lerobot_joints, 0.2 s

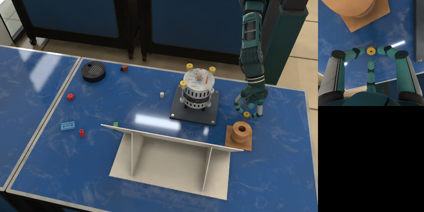R joints -88 28 46 29 -42 133, 63 492 37, 0 -1 -100, 48 -88 1, 38, tips 0 -28 152, 23 14 152, -23 13 152. Torso joints 826. Base. Camera 342 1256 981, 7 -62 -78, -100 -10 -1
{"j1.pos": -87.7, "j2.pos": 27.6, "j3.pos": 46.3, "j4.pos": 29.2, "j5.pos": -42.4, "j6.pos": 132.9, "grip.pos": 26, "thumb_x.pos": 0.0, "thumb_y.pos": -27.7, "thumb_z.pos": 152.1, "index_x.pos": 23.4, "index_y.pos": 13.5, "index_z.pos": 152.1, "middle_x.pos": -23.4, "middle_y.pos": 13.5, "middle_z.pos": 152.2, "t1.pos": 826.2, "forward.pos": 0.0, "left.pos": 0.0, "turn_left.pos": 0.0}

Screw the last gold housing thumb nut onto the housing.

{"j1.pos": -87.6, "j2.pos": 27.5, "j3.pos": 46.6, "j4.pos": 29.4, "j5.pos": -42.4, "j6.pos": 132.8, "grip.pos": 25, "thumb_x.pos": 0.0, "thumb_y.pos": -27.7, "thumb_z.pos": 152.1, "index_x.pos": 23.6, "index_y.pos": 13.5, "index_z.pos": 152.1, "middle_x.pos": -23.5, "middle_y.pos": 13.4, "middle_z.pos": 152.2, "t1.pos": 826.2, "forward.pos": 0.0, "left.pos": 0.0, "turn_left.pos": 0.0}
